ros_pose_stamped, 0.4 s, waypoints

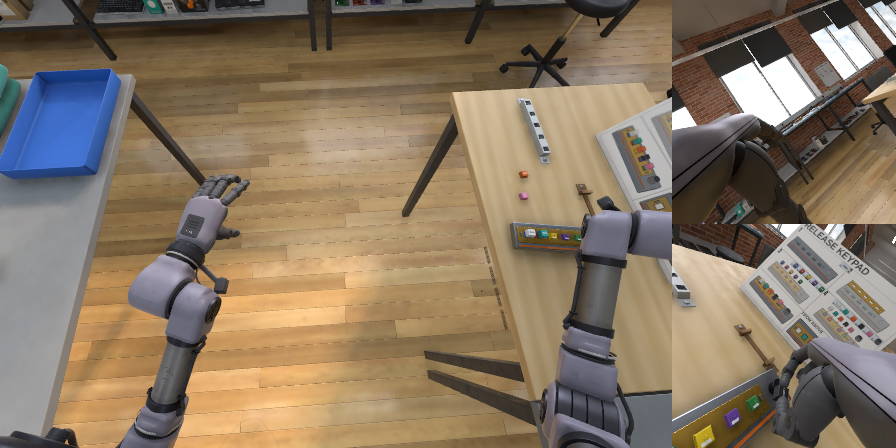R 534 -533 60, 0 0 -100, 58 -81 0, 5, tips 15 31 108, 22 57 110, 5 45 62, -12 42 56, -28 40 52. L 428 271 108, 63 -10 -77, -77 5 -63, 96, tips 15 12 123, 26 -105 124, 5 -106 125, -16 -106 122, -40 -102 103. Base. Camera 215 11 683, 36 7 -93, 20 -98 0
right_pose: {position: {x: 0.5344, y: -0.5328, z: 0.0604}, orientation: {x: 0.952, y: 0.307, z: 0.002, w: 0.001}}
right_gripper: {position: 0.0050}
right_thumb: {thumb_x: 0.0154, thumb_y: 0.0311, thumb_z: 0.1085}
right_index: {index_x: 0.0218, index_y: 0.0573, index_z: 0.1096}
right_middle: {middle_x: 0.0050, middle_y: 0.0449, middle_z: 0.0623}
right_ring: {ring_x: -0.0117, ring_y: 0.0421, ring_z: 0.0563}
right_little: {little_x: -0.0276, little_y: 0.0397, little_z: 0.0515}
left_pose: {position: {x: 0.4276, y: 0.2710, z: 0.1077}, orientation: {x: -0.639, y: 0.692, z: -0.263, w: 0.209}}
left_gripper: {position: 0.0960}
left_thumb: {thumb_x: 0.0150, thumb_y: 0.0120, thumb_z: 0.1231}
left_index: {index_x: 0.0259, index_y: -0.1055, index_z: 0.1244}
left_middle: {middle_x: 0.0050, middle_y: -0.1062, middle_z: 0.1253}
left_ring: {ring_x: -0.0161, ring_y: -0.1063, ring_z: 0.1217}
left_little: {little_x: -0.0397, little_y: -0.1020, little_z: 0.1032}
base: {forward: 0.0000, left: 0.0000, turn_left: 0.000}

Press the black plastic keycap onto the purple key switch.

right_pose: {position: {x: 0.5369, y: -0.5020, z: 0.0594}, orientation: {x: 0.988, y: 0.157, z: 0.000, w: 0.001}}
right_gripper: {position: 0.0000}
right_thumb: {thumb_x: 0.0165, thumb_y: 0.0397, thumb_z: 0.1050}
right_index: {index_x: 0.0208, index_y: 0.0485, index_z: 0.1046}
right_middle: {middle_x: 0.0050, middle_y: 0.0449, middle_z: 0.0622}
right_ring: {ring_x: -0.0116, ring_y: 0.0421, ring_z: 0.0562}
right_little: {little_x: -0.0274, little_y: 0.0398, little_z: 0.0515}
left_pose: {position: {x: 0.4275, y: 0.2710, z: 0.1078}, orientation: {x: -0.639, y: 0.692, z: -0.264, w: 0.209}}
left_thumb: {thumb_x: 0.0150, thumb_y: 0.0119, thumb_z: 0.1231}
left_index: {index_x: 0.0259, index_y: -0.1054, index_z: 0.1244}
base: {forward: 0.0000, left: -0.0001, turn_left: 0.000}
